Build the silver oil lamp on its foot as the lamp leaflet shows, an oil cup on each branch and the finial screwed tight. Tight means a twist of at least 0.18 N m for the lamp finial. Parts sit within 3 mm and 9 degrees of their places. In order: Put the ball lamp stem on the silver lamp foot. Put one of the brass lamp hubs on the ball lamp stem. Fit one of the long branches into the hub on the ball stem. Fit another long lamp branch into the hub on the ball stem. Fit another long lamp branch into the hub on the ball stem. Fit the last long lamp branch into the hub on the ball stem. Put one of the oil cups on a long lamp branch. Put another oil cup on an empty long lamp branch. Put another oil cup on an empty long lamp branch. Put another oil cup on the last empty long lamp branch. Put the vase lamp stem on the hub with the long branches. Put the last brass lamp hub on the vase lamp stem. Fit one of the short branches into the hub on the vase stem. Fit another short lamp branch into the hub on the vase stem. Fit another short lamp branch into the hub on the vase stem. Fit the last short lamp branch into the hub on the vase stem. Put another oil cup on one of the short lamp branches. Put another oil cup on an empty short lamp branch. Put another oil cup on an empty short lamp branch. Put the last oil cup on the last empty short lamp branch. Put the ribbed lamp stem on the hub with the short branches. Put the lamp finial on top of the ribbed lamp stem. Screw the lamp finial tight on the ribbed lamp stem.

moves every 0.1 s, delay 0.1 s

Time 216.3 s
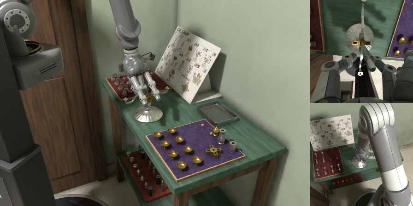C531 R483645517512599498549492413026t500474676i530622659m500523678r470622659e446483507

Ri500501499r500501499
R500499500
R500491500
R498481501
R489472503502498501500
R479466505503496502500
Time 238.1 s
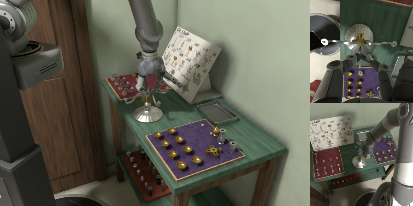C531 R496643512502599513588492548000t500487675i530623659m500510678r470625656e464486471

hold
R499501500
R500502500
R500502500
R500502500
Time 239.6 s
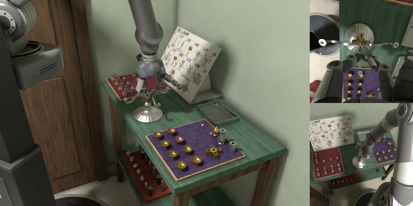C531 R496645512502599513588492548000t500487675i530623659m500510678r470625656e465488472

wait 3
Rt500516493i500503497m500472485r500501499
Rt500508497i500502499m500486494
R499500501t500499500i500499500m500500501r500499500
Rt500498500m500501500r500499501
Rt500497500i500499501m500502500
R500501500t500497500i500503498m500503499
Rt500491500i500505496m500510499
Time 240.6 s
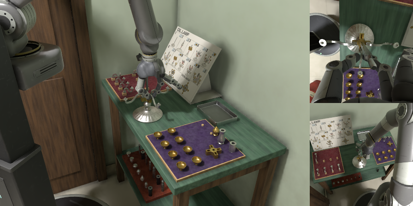C531 R496645512502599513588492548005t500484676i530620661m500513679r470625656e465488472

Rt500490500m500511499
Rt500493500i500502498m500508500
Rt500496500
Ri500502498
Ri500503497
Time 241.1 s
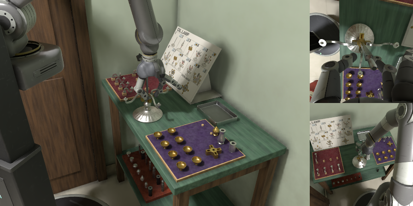C531 R496645512502599513588492548025t500475676i530622659m500523678r470625656e465488472

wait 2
R501490499i500504496
R503479498
R509468498
R516462499
R520461503500501501500
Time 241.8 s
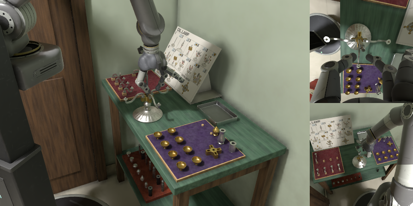C531 R499634512503599513587491548025t500474676i530622659m500523678r470625656e461483469

R520463508499502502500
R518469520497505502500
R515475533496509502500
R513479540495510503500
R512482539495510503500
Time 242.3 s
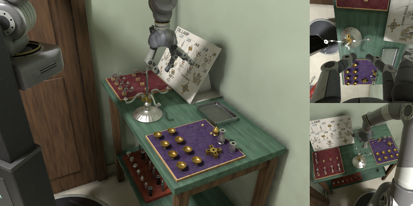C531 R508617522501600509592496539026t500474676i530622659m500523678r470625656e455477471

R504490538496513502500e503507526
R495499537497515501500
R488507538498516500500
R486510538498517499500
R484510537497517500500
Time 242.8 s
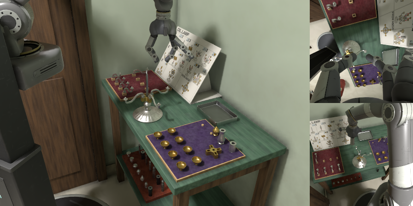C531 R507615543499600502599501512026t500474676i530622659m500523678r470625656e456481487

R484508537497517500500
R484509537498517500500
R483510537498517500500
R484510538498517499500
R484510539498517499500
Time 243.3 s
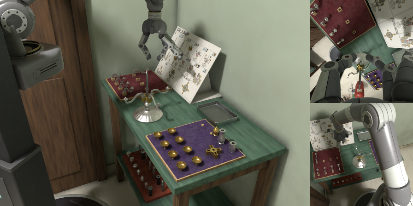C531 R499620564498600497598501478026t500474676i530622659m500523678r470625656e453487505

R484510539498517500500
R485511539498517500500
R485513537498517500500
R483515536498517501500e496524526
R483517535498518502500
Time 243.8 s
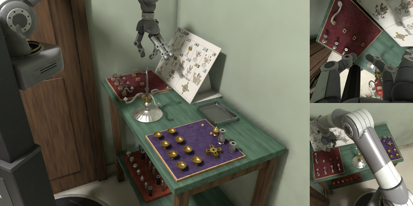C531 R490627585496600493585500447026t500474676i530622659m500523678r470625656e448497523

R484520534498517502500
R484522535499517501500
R484523536499517501500
R485523536499517502500
R487523535499517502500
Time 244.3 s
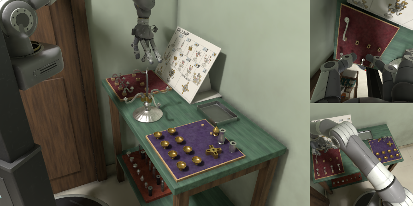C531 R481639605490599492562500422026t500474676i530622659m500523678r470625656e446515537

R488524534499516501500
R487525533500514501500
R490526527500509501500
R496526518
R499522508
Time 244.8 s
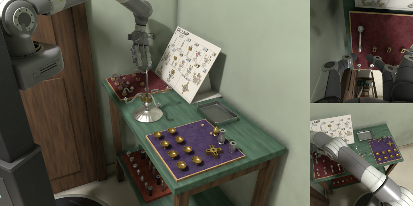C531 R475652622485599492542499409026t500474676i530622659m500523678r470625656e441540548

R500516502
R501508500
hold
hold
hold
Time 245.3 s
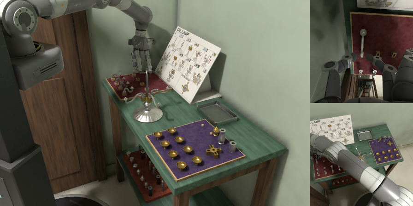C531 R475658623485599493542499409026t500474676i530622659m500523678r470625656e441549548

R500501500
R500503499
R500505499
R500505498
R500506498
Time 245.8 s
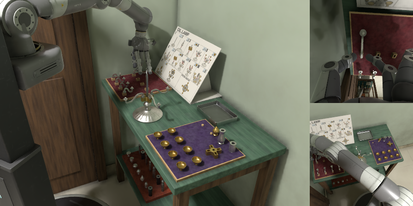C531 R475660623485599493542500409026t500474676i530622659m500523678r470625656e441550548

R500506499501499499500
R500506499
R500504499
R500503499
hold
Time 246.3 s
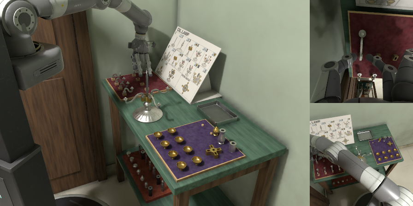C531 R475663622486599493543500410026t500474676i530622659m500523678r470625656e441550548

R500501500
hold
hold
hold
Rt500504500i500503497m500495500
hold
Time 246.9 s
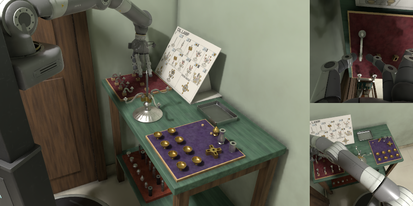C531 R475663622486599493543500410025t500474676i530622659m500523678r470625656e441550548

Rt500504500m500495500
Rt500504500i500503497m500495500
Rt500504500m500495500
Rt500504500m500495500
Rt500504500m500495500
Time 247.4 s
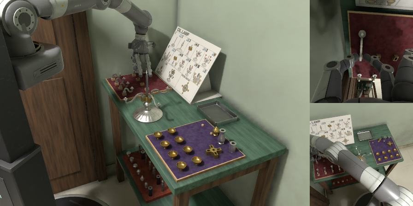C531 R475663622486599493543500410011t500481676i530621661m500515678r470625656e441550548

Rt500504500m500495500
Rt500504500m500495500
Rt500501500m500495500
Rt500506497i500503498m500490495r500497503
Rt500512494i500499501m500480489r500493506
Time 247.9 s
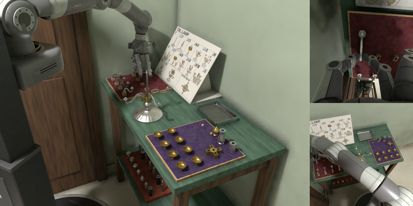C531 R475663622486599493543500410003t500484676i530621661m500510679r470625657e441550548

Rt500518491i500494504m500473484r500493506
Rt500517492i500492506m500474486r500492506
Ri500492506m500474486r500492506
Ri500510492r500509492
Ri500510492r500510492
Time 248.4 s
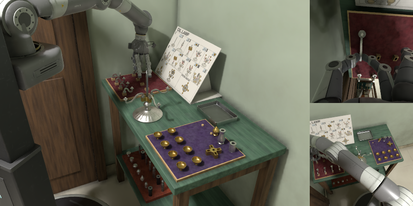C531 R475663622486599493543500410000t500485675i530614666m500508677r470614665e441551548

Ri500507494r500510492
Ri500505496
hold
Rr500502498
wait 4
R500498500
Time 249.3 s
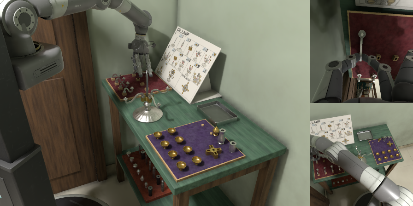C531 R475663622486599493543500410000t500485675i530625657m500508677r470627655e441551548

R500496500
R500494500
R500493500
R500490500
R500487499
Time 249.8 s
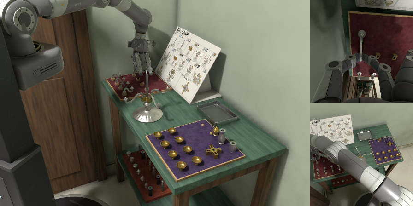C531 R475661622486599493543500410000t500485675i530625657m500508677r470627655e441548548

R501481492500496500500
R502477484500491500500
R502478476500487500500e507461489
R502483471499484500500e508463487
R503485469499482500500e506465486
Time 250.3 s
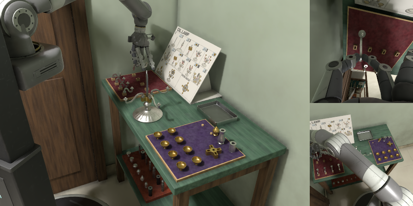C531 R476651614488599492556500417000t500485675i530625657m500508677r470627655e443533545

R503484470500482500500
R502485468500482500500
R503484468499482500500
R503485468499483500500
R503486469499483500500
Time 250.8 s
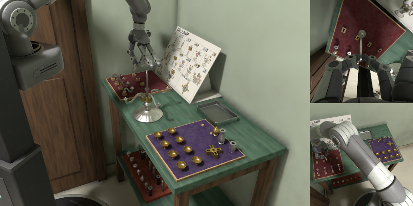C531 R477641595492599488583500444000t500485675i530625657m500508677r470627655e446511535

R502489469500482500500
R502493470500482500500
R503495471500483500500
R503497471500483500500
R502498470500482500500
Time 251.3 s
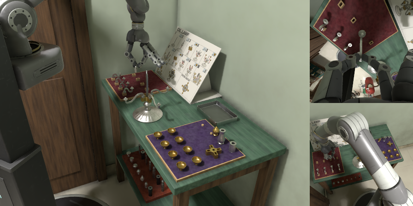C531 R479638580497599488596500472000t500485675i530625657m500508677r470627655e447501527

R502497469500483500500
R502497470500483500500
R502498471500483501500e506487481
R502497471500483501500e506487479
R502495470500483500500e503486479
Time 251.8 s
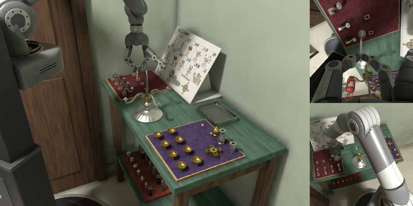C531 R479637563501599488600500506000t500486675i530625657m500508677r470627655e449492518

R502495469500483500500e501486480
R501497471500483500500
R501498474500485500500
R502498479500487500500
R501499485500491501500
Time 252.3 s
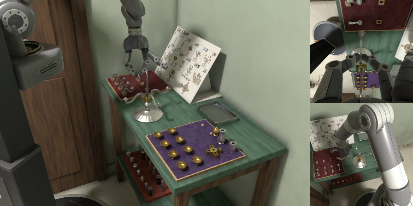C531 R480635548505599490593499537000t500486675i530625657m500508677r470627655e449485507

R501500490500494501500
R501500495500497500500
hold
hold
R501499497501500500500
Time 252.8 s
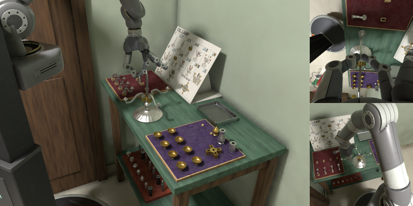C531 R481635544505599490590500544000t500486675i530625657m500508677r470627655e450484504

R503500494501499499500
R505500489502498498500
R507501486503498498500
R508502485503498498500
R508503485502498498500
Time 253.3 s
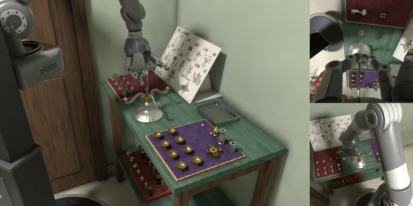C531 R483635539508599494588496547000t500486675i530625657m500508677r470627655e450482501

R508504485502498499500
R508505486502499499500
R506506488
R504506492
R501506496
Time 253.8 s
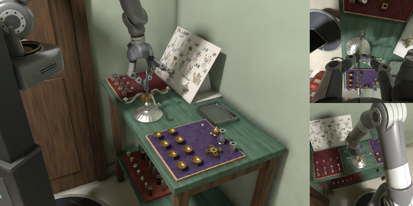C531 R487638531510599497587493548000t500486675i530625657m500508677r470627655e452482497

R500505499
hold
R500500500
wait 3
R499501499
R498501498
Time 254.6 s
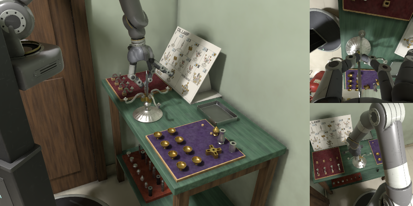C531 R487640531510599497587492548000t500486675i530625657m500508677r470627655e453483498

R498501498
R499501499
R499501500
hold
hold
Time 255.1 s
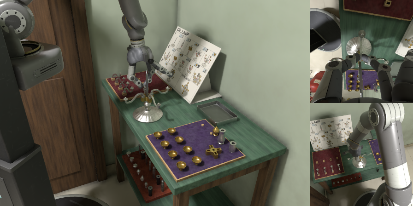C531 R487641530510599497587492548000t500486675i530625657m500508677r470627655e452483499

hold
hold
R500501500
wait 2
R500500499
R500501499
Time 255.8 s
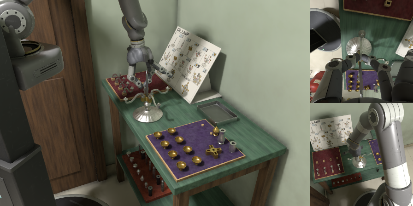C531 R487641530510599497587493548000t500486675i530625657m500508677r470627655e453484499

R500501500
hold
hold
hold
R500500500
hold
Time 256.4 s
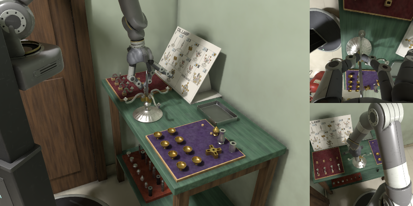C531 R487641530510599497587493548000t500486675i530625657m500508677r470627655e453484499

hold
R500500501
hold
hold
R500501500
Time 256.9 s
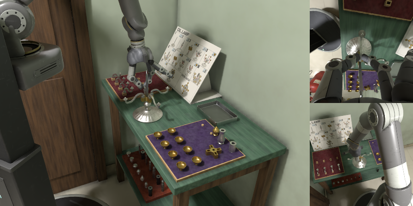C531 R487642531510599497587493548000t500486675i530625657m500508677r470627655e453484499

hold
R500501500
R500501500
hold
R500500500
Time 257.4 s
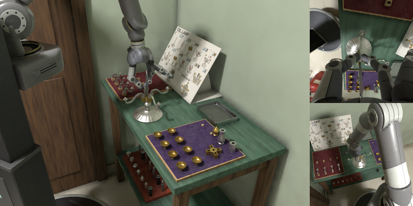C531 R487642530510599497587493548000t500486675i530625657m500508677r470627655e453484500

hold
hold
R500500500
R500502500
hold
R500502500
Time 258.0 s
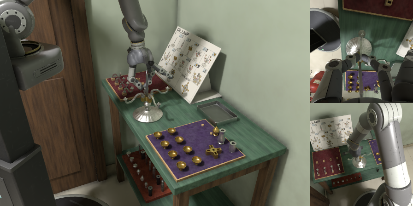C531 R487643530510599497587493548000t500486675i530625657m500508677r470627655e453485500

R500502500
R500502501
R501501501
R500502500
R500502500
